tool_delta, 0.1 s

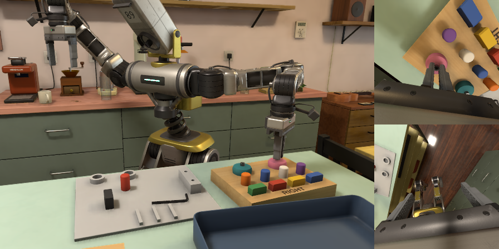R -423 85 1068, 0 100 0, -83 0 56, 110. L 277 333 867, 0 100 0, -58 0 -82, 12. Base. Camera 408, 0 27 96, 100 -1 0

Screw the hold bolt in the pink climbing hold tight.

R500500500 L500499500500500554488 B500500500
